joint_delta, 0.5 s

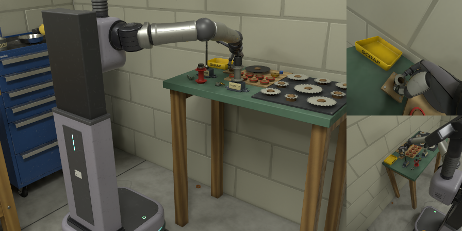R joints 101 55 60 69 -59 -33 8, 631 -276 897, 0 36 -93, 100 -2 0, 15, tips 13 20 104, 12 58 105, 6 38 53, -8 36 47. Torso joints 748. Base. Camera -960 -1235 1390, 70 60 -38, 64 -77 -3

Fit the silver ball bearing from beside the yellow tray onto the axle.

R643545500593421393613485t501516496i502485496m500500501r500500501 B500500500
